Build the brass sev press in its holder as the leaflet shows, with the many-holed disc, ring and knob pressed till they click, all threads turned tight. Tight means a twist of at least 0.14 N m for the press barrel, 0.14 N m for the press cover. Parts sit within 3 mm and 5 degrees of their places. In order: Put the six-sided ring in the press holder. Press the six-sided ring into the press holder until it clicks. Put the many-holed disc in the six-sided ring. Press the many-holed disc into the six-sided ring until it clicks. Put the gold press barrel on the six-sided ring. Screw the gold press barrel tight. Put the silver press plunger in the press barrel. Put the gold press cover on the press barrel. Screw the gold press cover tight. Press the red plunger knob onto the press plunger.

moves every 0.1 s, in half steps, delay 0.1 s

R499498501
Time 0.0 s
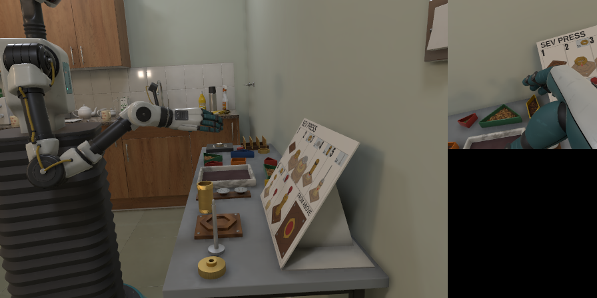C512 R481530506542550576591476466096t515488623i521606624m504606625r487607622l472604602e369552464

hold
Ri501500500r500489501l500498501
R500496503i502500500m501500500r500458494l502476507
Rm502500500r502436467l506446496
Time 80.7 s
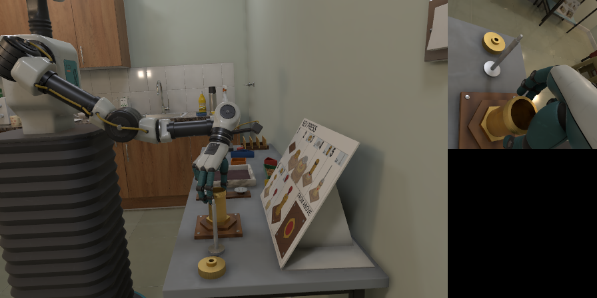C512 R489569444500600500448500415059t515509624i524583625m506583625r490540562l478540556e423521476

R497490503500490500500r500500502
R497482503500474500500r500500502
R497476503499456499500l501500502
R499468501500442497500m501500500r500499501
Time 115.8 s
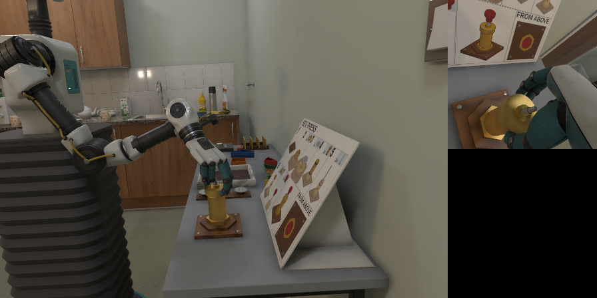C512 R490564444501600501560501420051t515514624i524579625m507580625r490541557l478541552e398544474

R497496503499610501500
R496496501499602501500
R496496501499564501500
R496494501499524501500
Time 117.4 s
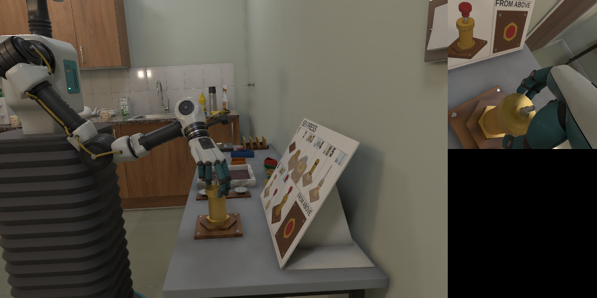C512 R489564444499600501549501413061t515508624i525585625m507585625r490543556l478542551e402541477

R500498503501390499500r500499503l501498505
R500496503501392499500r500500502l500499504
R499496504501390499500r500500502
R499496504501394499500r500500502
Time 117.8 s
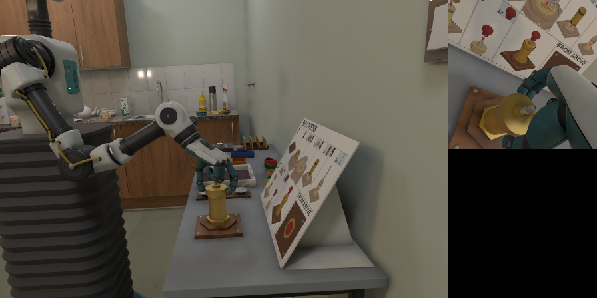C512 R490564444499600500599501487062t515508624i524585625m507585625r490541562l478539557e394546462

R497496503501394499500r500500502l501500502
R497494503503392500500r500500502
R499496501501388501500r500500502
R499496501501392501500
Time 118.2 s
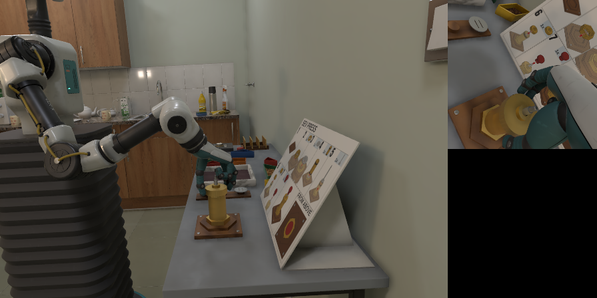C512 R489564444500600499578501563062t515508624i524585625m507585625r490541565l479539560e397540444

R499494501503394500500r500499501
R497494503503400500500
R497494503501430501500
R497494503501468501500
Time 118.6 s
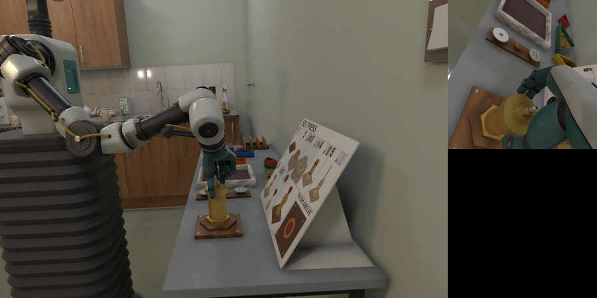C512 R490564444500600500513500599062t515508624i524585625m507585625r490540566l479539560e413527442

R496494501
hold
hold
hold
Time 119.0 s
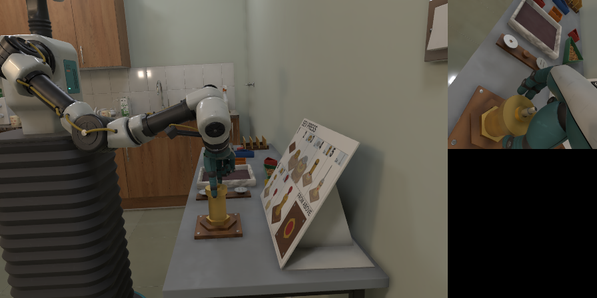C512 R489564444500600500506500600062t515508624i524585625m507585625r490540566l479539560e417523444

Rt500505500i500493500m500495500
Ri500490500
Rt499505500i500495500m500495500
Rt499500500m500495500
Ri500501500m500498500
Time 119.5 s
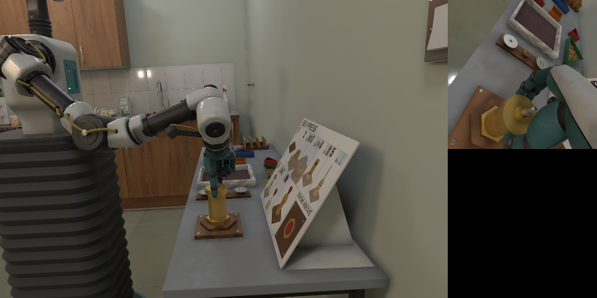C512 R489564444500600500506500600054t516511624i524579626m507581625r490540566l479539560e417523444

Rt500507500i500496500m500498500l500500499
Rt501514499i499493499m499495499r500500497l500500497
Rt501519498i499490499m499492498
R499496501500508500500r500500497
R499496501500540500500t501518498i499490499m500490498r500500497l501501497
R499498501499576499500t501518497
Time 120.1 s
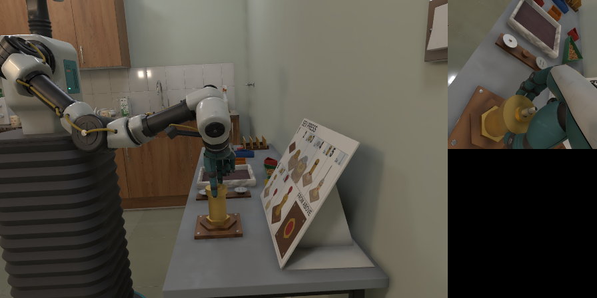C512 R489564444500600500508500600051t515513625i524578626m506579625r490540563l479539557e416523444

R497498500499596499500m500491498r500500497
R497498500500606500500r500500497l500500498
R499498501500612500500
R499498501500610500500r500501497l500500498
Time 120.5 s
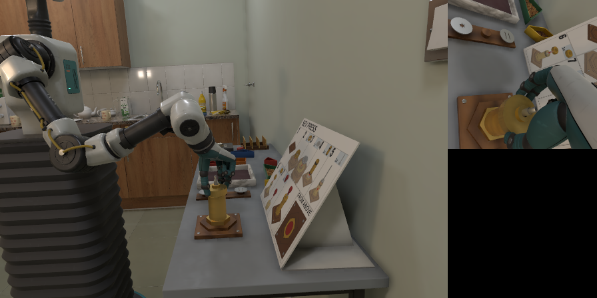C512 R489564444500600500568500573051t515513624i524578626m506579625r490540560l479540554e401536441

R499498501500608500500
R497498500497606500500
R497498500497608500500r499501499l500501499
R497498500499612501500
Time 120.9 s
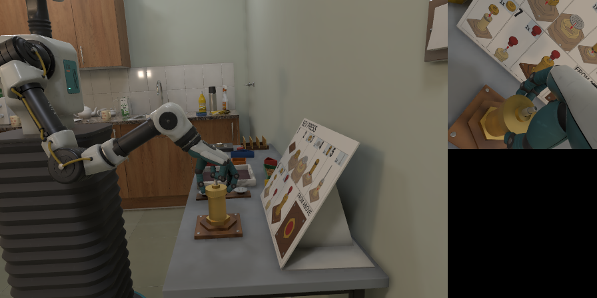C512 R490564444500600501600500501051t515513624i524578626m506580625r491541557l479540552e393545455

R497498500497610503500
R497498503497612503500r500502499l500501499
R497498503497612503500
R497498503500610503500
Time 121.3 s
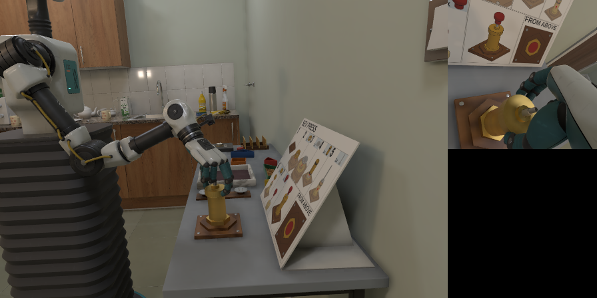C512 R490564444501600501568500427051t515513624i524578626m506579625r490542556l478541551e398544474

R497498503500608503500
R496496504499602501500
R496496504499566501500
R496496501
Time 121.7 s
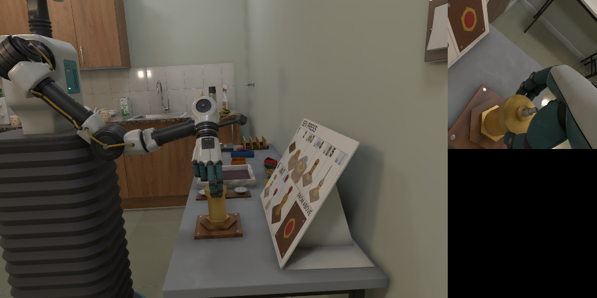C512 R490564444501600501495501400051t515513624i524578626m506579625r490543556l478542551e412533478

hold
hold
R497496503500500500500t500514499i499492499m500493499
Rt500505500i500497500m500498500
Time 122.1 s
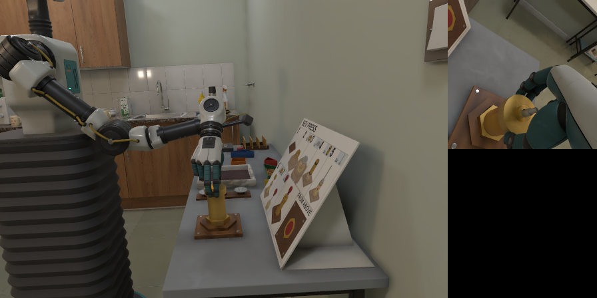C512 R489564444500600500484500401051t515513624i524578626m506579625r490543556l478542551e415531478

R499496501500502500500t500499500i500501500m500501500
R499496501500496500500t500497500i500503500m500503500
R499498501500462500500t500495500i500505500m500505500
R497498503500426500500i500507500m500505500r500498504l500498504
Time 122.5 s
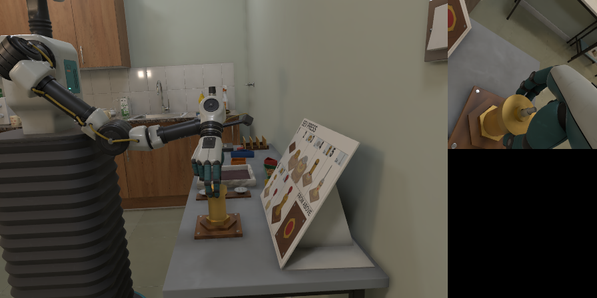C512 R490564444500600500488500401056t516510624i524580626m506582625r490543556l478542551e415531478

R497496503500404500500t500498500i500505500m500503500r500499504l500499503
R499494501501394499500i500502500r500498507l501498506
R499496501501392499500t500501500r500500504l500500503
R499498501499390499500r500500504l500500503
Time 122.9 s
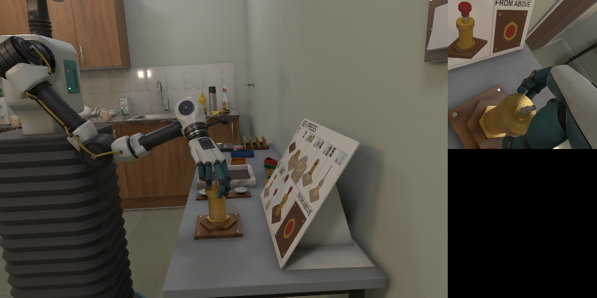C512 R489564444499600501557501418063t515507624i524586626m506585625r490541561l478540556e402541477

R500496503499390499500r500500502l500500502
R500496503501390499500r500500502
R500496503501392499500
R497496503501392499500r500499501l501500501
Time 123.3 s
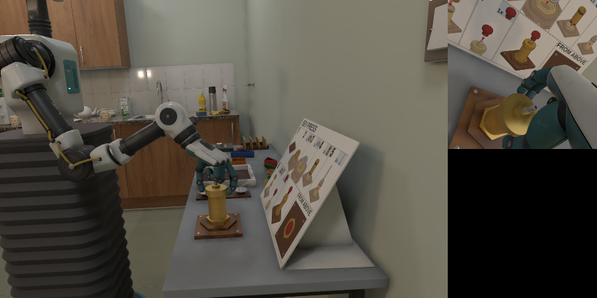C512 R490564444499600499599501487062t515508624i524586626m506585625r490541564l478540558e394546462

R497496503503394500500r500499501
R499496501501390501500r500499501l500499501
R499496501501390501500l500499501
R499494501503390500500
